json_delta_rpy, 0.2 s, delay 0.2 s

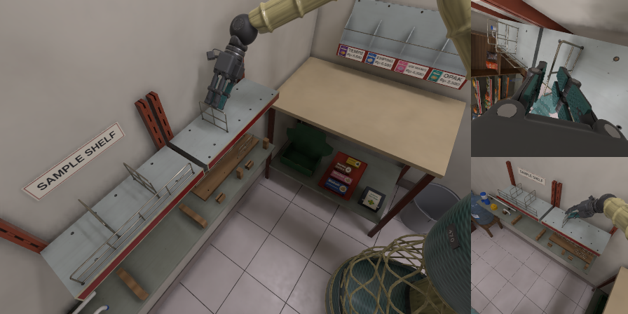R 893 -231 440, 26 66 -71, -24 -66 -71, 22. Base. Camera 617 352 951, 22 -58 -79, -96 -29 -6

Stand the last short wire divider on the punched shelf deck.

{"arm": {"position": {"x": -42.6, "y": 0.0, "z": 0.5}, "rotation": {"roll": 1.3, "pitch": -0.4, "yaw": -5.2}, "grip": 0.29}}
